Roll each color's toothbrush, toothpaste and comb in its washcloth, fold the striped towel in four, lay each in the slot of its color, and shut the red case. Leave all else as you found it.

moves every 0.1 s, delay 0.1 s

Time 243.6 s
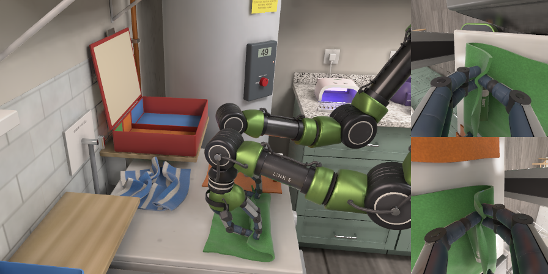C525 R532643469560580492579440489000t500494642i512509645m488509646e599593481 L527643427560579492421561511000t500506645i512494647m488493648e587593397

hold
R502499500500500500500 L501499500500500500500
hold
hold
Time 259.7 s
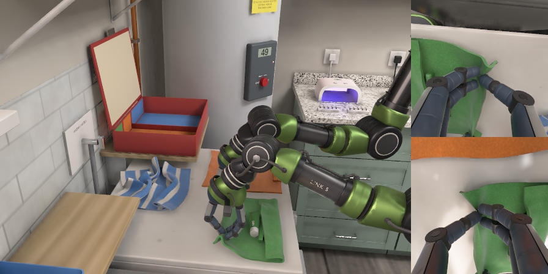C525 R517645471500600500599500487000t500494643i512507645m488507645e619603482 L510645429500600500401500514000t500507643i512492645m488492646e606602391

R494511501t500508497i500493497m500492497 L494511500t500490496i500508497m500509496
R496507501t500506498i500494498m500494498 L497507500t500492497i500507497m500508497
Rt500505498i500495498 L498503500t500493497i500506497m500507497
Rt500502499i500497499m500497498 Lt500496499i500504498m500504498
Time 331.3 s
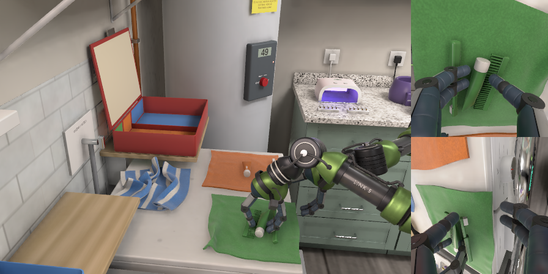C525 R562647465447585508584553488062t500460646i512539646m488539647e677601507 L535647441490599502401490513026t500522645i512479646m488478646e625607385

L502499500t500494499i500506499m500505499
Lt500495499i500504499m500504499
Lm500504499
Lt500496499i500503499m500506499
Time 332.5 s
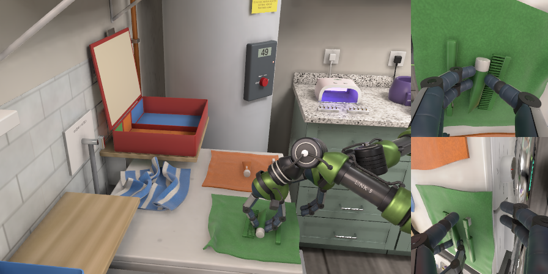C525 R562647465447585508584553488062t500460646i512539646m488539647e677601507 L536647441490599502401490513014t500516644i512486646m488483646e626607385

L500498499t500494498m500506498
L500497499i500504499
L500495500m500507498
L499495500500501501500t500496499m500505498
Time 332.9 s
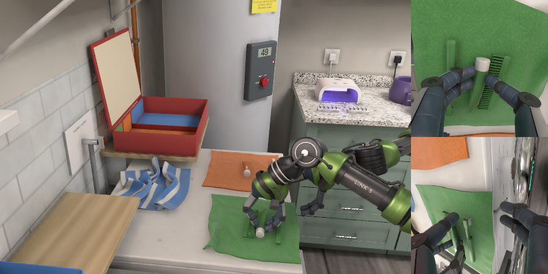C525 R562647465447585508584553488062t500460646i512539646m488539647e677601507 L536647441490599502401490513012t500515644i512487646m488485646e625607385

L499495500500502502500t500499500i500502499m500503499
L498495500500503504500t500500501i500501500
L498494500501505507500
L498494500502506509500t500498500i500501500m500501500
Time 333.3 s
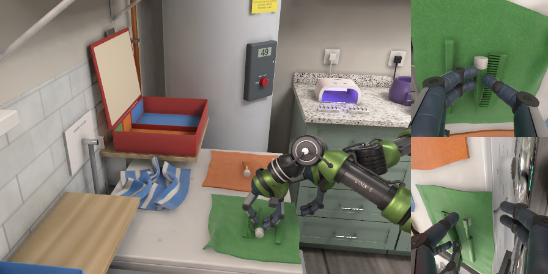C525 R562647465447585508584553488062t500460646i512539646m488539647e677601507 L535645441487599502402487515008t500513644i512489645m488488645e626607385

L499495499502505508500t500497499i500502500m500502500
Lt500499502i500502502m500501502
Lt500499502m500501502
Lt500499502i500503501m500502501
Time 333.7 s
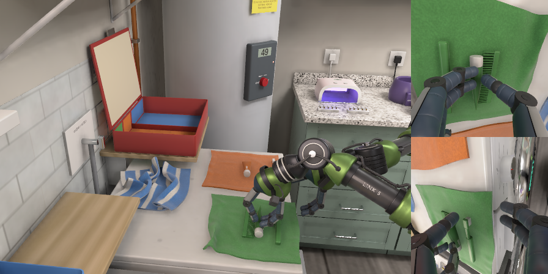C525 R562647465447585508584553488062t500460646i512539646m488539647e677601507 L534644441479598505404479520005t500511645i512490646m488489646e629608382

Lt500496500i500505500m500505500
Lt500495500i500505500m500505500
Lt500495500m500505500
Lt500498499i500502499m500502499
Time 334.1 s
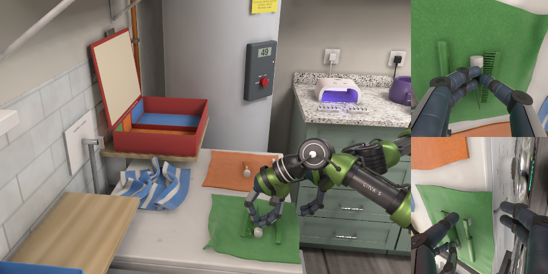C525 R562647465447585508584553488062t500460646i512539646m488539647e677601507 L534644441479598505404479520000t500507646i512495647m488493647e629608382

Lt500494498i500505498m500504499
Lt500492496i500507497m500506498
Lt500492496i500507497m500506498
Lt500498499i500502499m500501499
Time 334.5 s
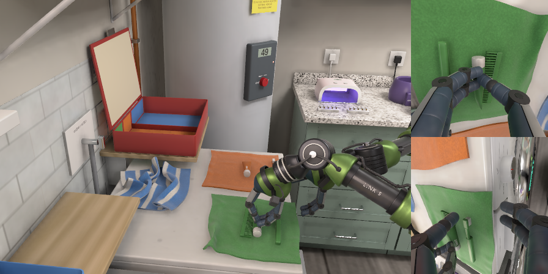C525 R562647465447585508584553488062t500460646i512539646m488539647e677601507 L534644441479598505404479520000t500504645i512497646m488496646e629608382

hold
hold
L500499500499498497500t500499500m500501500
L499498500499497494500t500501500i500499500m500499500
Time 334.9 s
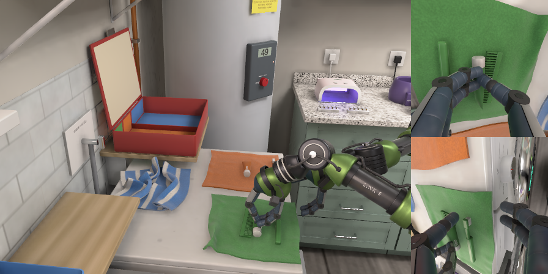C525 R562647465447585508584553488062t500460646i512539646m488539647e677601507 L534644441479598505404479520000t500505645i512496646m488495646e629608383

L498498500499496492500t500511501i500489501m500490501
L498498500499496491500t500505500i500495500m500496500
L499499500499497492500t500511500i500488500m500489500
L499498500499498493500t500503500i500496500m500496500
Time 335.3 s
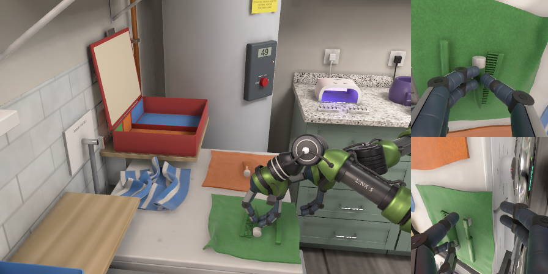C525 R562647465447585508584553488062t500460646i512539646m488539647e677601507 L533643441489599502402488516005t500512645i512490647m488490646e624607386

L500499500499498494500t500511500i500489500m500489500
L500499500499498495500t500509500i500491500m500491500
L501502499499499495500
L501504499499500496500
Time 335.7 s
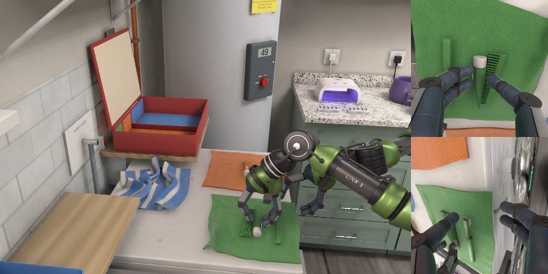C525 R562647465447585508584553488062t500460646i512539646m488539647e677601507 L533643441496600501401496513026t500522645i512479647m488479646e620606388

L501506499499500497500
L502507500500500498500
L503506500
L504504499
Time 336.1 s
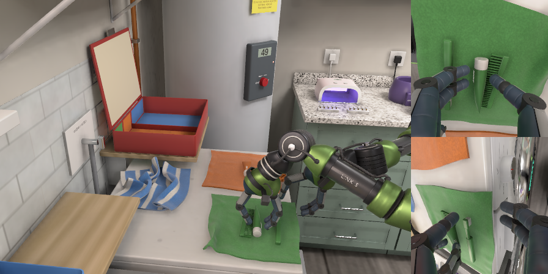C525 R562647465447585508584553488062t500460646i512539646m488539647e677601507 L533646441500600500401500514030t500524645i512477647m488477646e620606389

L505502499
L505501499
L505502499
L505502499
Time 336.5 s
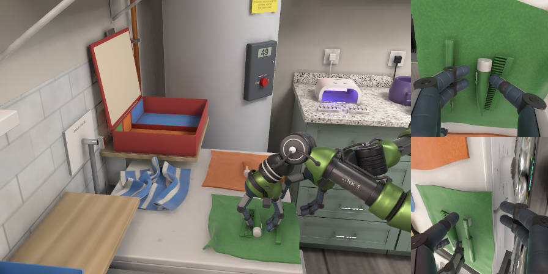C525 R562647465447585508584553488062t500460646i512539646m488539647e677601507 L535647441500600500401500514030t500524645i512477647m488477646e621606388

L505502499
L504502499
L504503499
L504503499
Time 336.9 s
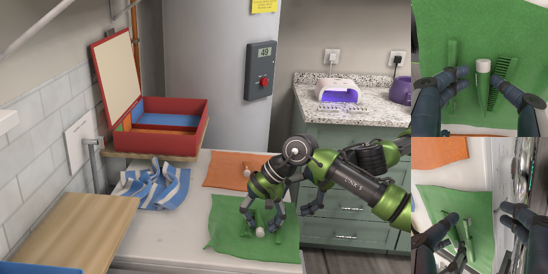C525 R562647465447585508584553488062t500460646i512539646m488539647e677601507 L536648441500600500401500514030t500524645i512477647m488477646e622607387

L504503499
L503503499
hold
hold
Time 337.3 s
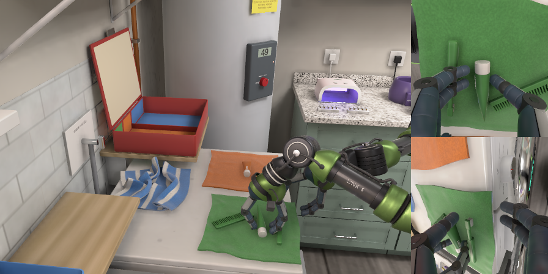C525 R562647465447585508584553488062t500460646i512539646m488539647e677601507 L537649441500600500401500514030t500524645i512477647m488477646e623607387

hold
hold
hold
R503496503500500498500 L501493500t500501500i500498500m500498500
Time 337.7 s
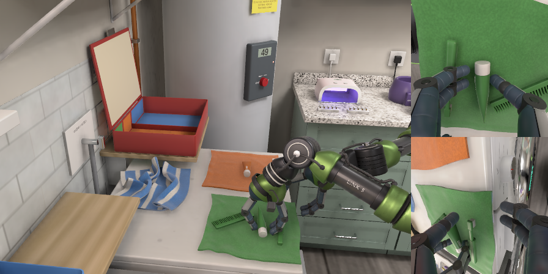C525 R562647465447585508584553488062t500460646i512539646m488539647e677601507 L537649441500600500401500514030t500524645i512477647m488477646e623607387

R506493506500499496500 L502488501t500503500i500497500m500497500
R506491508499499494500 L502485502499500500500
R505490509499500494500 L502488504t500503500i500497500m500497500
R503489509499502494500 L502491508
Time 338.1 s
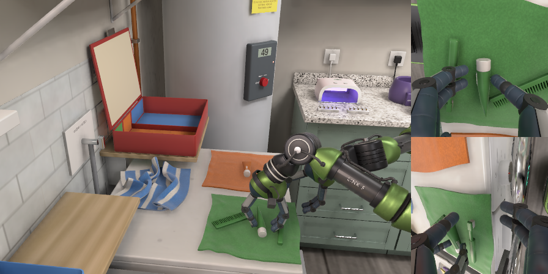C525 R564645467451587507586549488062t500460646i512539646m488539647e680601506 L537645441500600500401500513035t500527645i512475647m488474646e622607388

R502488510499504493500 L502494513t500502500i500498500m500498500
R502488509499506492500 L502495519
R501488509498507491500t500501500i500499500m500499500 L503497522
R501488510498508491500t500504500i500497500m500497500 L504499522
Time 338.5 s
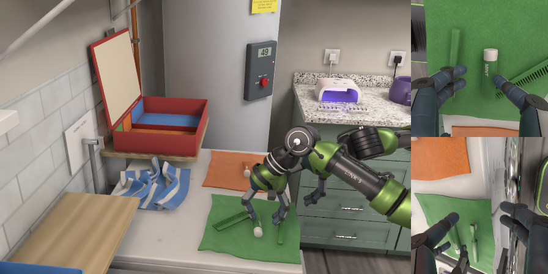C525 R564641471460591508590541483062t500460646i512539646m488539647e679602503 L538643446500600499401500513040t500529645i512472647m488472646e619606391

R500488511498508491500t500503500 L504500520
R499488511498508492500t500504500i500497500m500497500 L504501517
R497489510498507492500t500501500i500499500m500499500 L504501512
R497490508498506493500 L506501507
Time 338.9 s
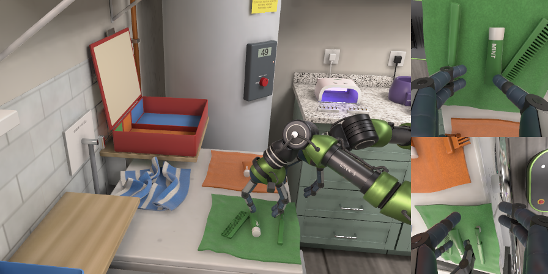C525 R564638475470595508591531474056t500463646i512536646m488536647e675604498 L539644453500600499401500513040t500529645i512472647m488472646e618605394

R497492506498505493500 L508500502
R497493505499505494500 L511500499
R497494504499505494500 L513500497
R496494504499505495500 L513500497
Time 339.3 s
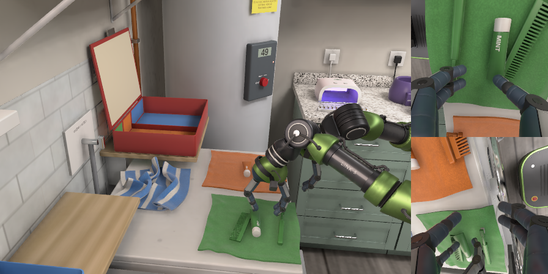C525 R563635477478597508592523467056t500463646i512536646m488536647e670605495 L541644455500600499401500513040t500529645i512472647m488472646e620606393

R495495503498505495500 L511499497
R493495502498505495500 L505496493
R491496501498506495500 L500494487
R490496501498507495500 L496492480
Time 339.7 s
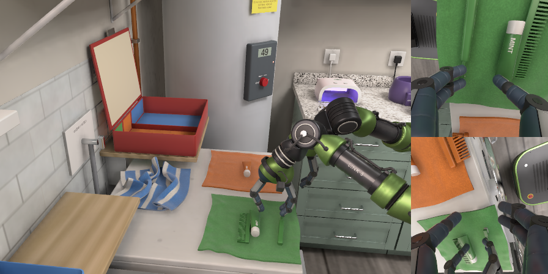C525 R561634479485599506591516461056t500463646i512536646m488536647e663607492 L544644453500600500401500514040t500529645i512472647m488472646e622606391

R489496500498508495500t500501500 L494491477
R489496500498508495500i500499500m500499500 L494493477
R490496499498507495500t500503500i500496500m500496500 L494496480i500501500
R490497498498507496500t500504499i500497500m500497500 L494500483t500496499i500503499m500503499
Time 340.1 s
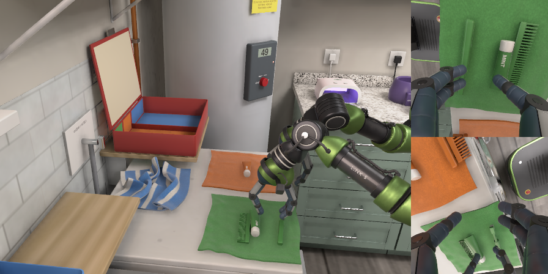C525 R557632479492600505587510452055t500464646i512536646m488536647e654608489 L542641445500600500401500514040t500529645i512472647m488472646e623607388

R490497497498507497500t500502500i500497500m500497500 L494501486t500500501i500501500m500499500
R493498497t500505499i500497499m500497499 L496501490500500500500t500497500i500503500m500502500
Rt500500501i500499500m500499500 Lt500501501i500499501m500500501
Rt500499500 Li500499500
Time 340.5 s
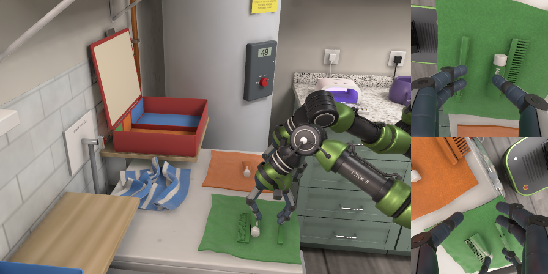C525 R554632478495600503584505446046t500468645i512532646m488532646e649608488 L540641441500600500401500514036t500527646i512474647m488473646e623607387

Lt500501500
hold
hold
hold
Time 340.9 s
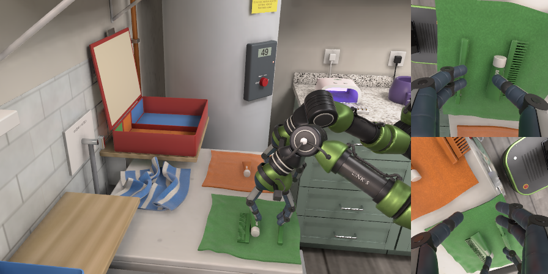C525 R554632478496600503584505446049t500467645i512532646m488532647e649608488 L540641441500600500401500514038t500528646i512473647m488473647e623607387

hold
R501501500
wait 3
L508500500500502500500t500497500i500503500m500503500
L514500499500503500500t500496499m500503499
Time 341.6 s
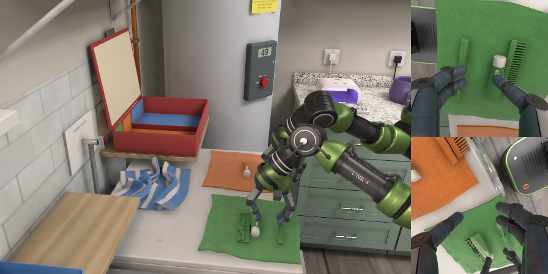C525 R554632478495600503584505446049t500467645i512532646m488532647e649608488 L540641441500600500401500514038t500528646i512473647m488473647e623607387

R501499499 L518501499501504500500t500497500i500503500m500503500
L517502499501504500500t500498500m500502500
L514504499t500495499i500504499m500504499
L511506499500503500500t500499500i500501500m500501500
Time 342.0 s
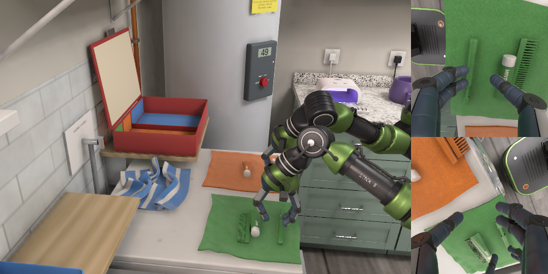C525 R554632478495600503584505446049t500467645i512532646m488532647e649608488 L546642441500600500402500518031t500524645i512476646m488477647e628607384

L508508499t500496499i500503499m500503499
L506509500t500500501i500500501m500500501
L504509500t500496499i500503499m500503499
L503508500t500500501i500500501m500500501
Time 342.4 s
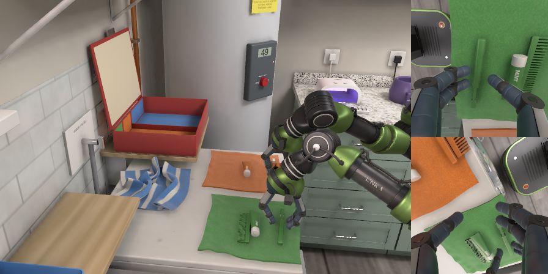C525 R554632478496600503584505446049t500467645i512532646m488532647e649608488 L548645441500600500402500520026t500521645i512478646m488479646e629608382

L501507500t500502500
L501507500
L500506499
L501506499
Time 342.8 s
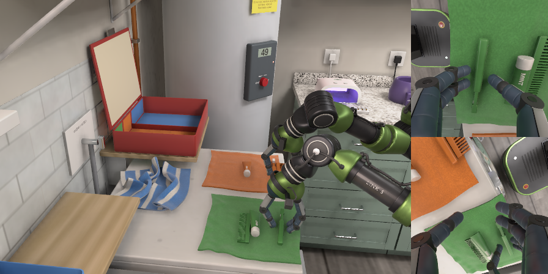C525 R554632478495600503584505446049t500467645i512532646m488532647e649608488 L548648441500600500402500520027t500522645i512478647m488479647e630608382

hold
hold
hold
Lt500497501i500505500m500505500
Lt500496501i500506500
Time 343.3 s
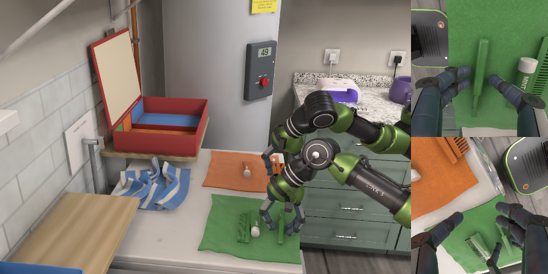C525 R554632478495600503584505446049t500467645i512532646m488532647e649608488 L548649441500600500402500520027t500523645i512479647m488479647e630608382

Lt500495500
Lt500497499i500503499m500503499
Lt500494498i500505498m500506498
Lt500494498i500506498m500506498
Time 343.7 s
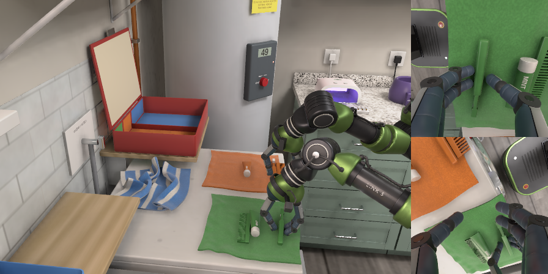C525 R554632478495600503584505446049t500467645i512532646m488532647e649608488 L548649441500600500402500520017t500518645i512484646m488484647e630608382

Lt500497500i500503500m500503500
Lt500501501i500499501m500499501
Lt500498500i500501500m500501500
Lt500494497i500504498m500504498
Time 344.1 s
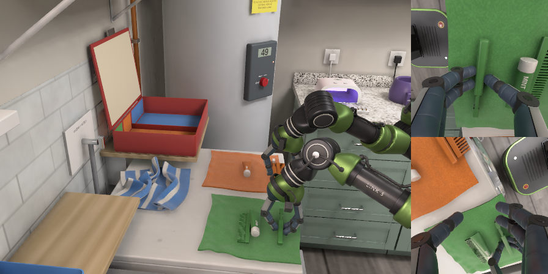C525 R554632478495600503584505446049t500467645i512532646m488532647e649608488 L548649441500600500402500520013t500516645i512486646m488486647e630608382

Lt500493497i500505498m500505498
Lt500493497i500506498m500506498
Lt500494498m500506498
hold
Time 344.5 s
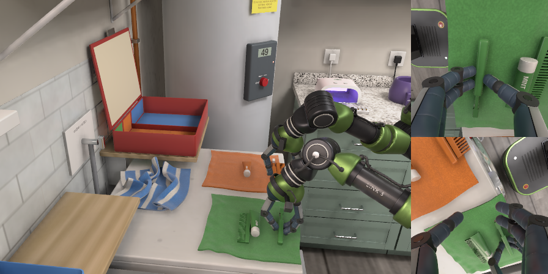C525 R554632478495600503584505446049t500467645i512532646m488532647e649608488 L548649441500600500402500520010t500514644i512487646m488487646e630608382

hold
L500496500
L500493500
L500490500
L499489500
L496487500500500499500
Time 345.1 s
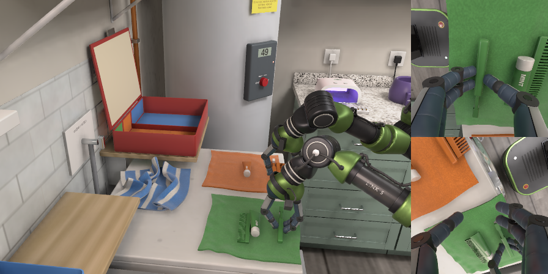C525 R554632478495600503584505446049t500467645i512532646m488532647e649608488 L548647441500600500402500520010t500514644i512487646m488487646e630608382

L492485501499500498500
L487485502499499497500
L483487503499499496500
L480491503499499495500
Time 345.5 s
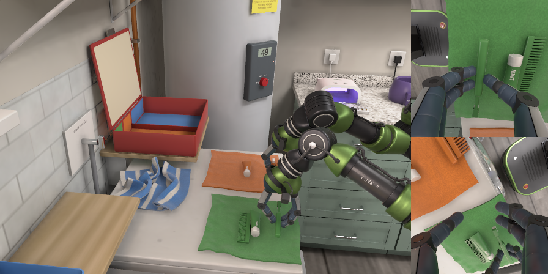C525 R554632478495600503584506446049t500467645i512532646m488532647e649608488 L545642441503600500402503520010t500514644i512487646m488487646e624607386

L479495502499499495500
L477497503499499496500
L477498503499499496500
L476498503499499496500
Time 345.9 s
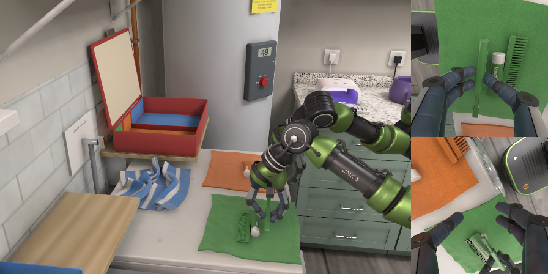C525 R554632478495600503584505446049t500467645i512532646m488532647e649608488 L537640442509600498402509518010t500514644i512487646m488487646e616605391

L477499503499499495500
L479500502500499496500
L481502502500498496500
L484505502500498496500
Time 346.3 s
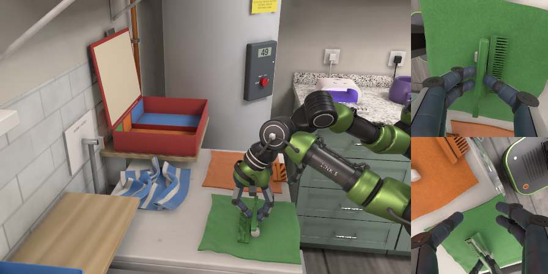C525 R554632478495600503584505446049t500467645i512532646m488532647e649608488 L529640443514599498403515517010t500514644i512487646m488487646e607602396

L486506502499498496500
L491505501
hold
hold
